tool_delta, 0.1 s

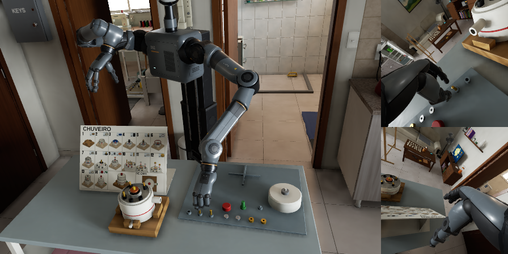R -410 426 1218, 0 100 0, -67 0 -74, 96, tips 17 -13 122, 29 106 123, 6 107 125, -18 107 121. L -25 813 854, 0 100 0, 36 0 93, 9, tips 16 -29 124, 25 -64 125, 6 -44 75, -13 -40 66. Camera 1717, -4 48 88, 100 8 0

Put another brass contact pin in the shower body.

R500500500 L506499516t500500500i500500500m500500500r500500500
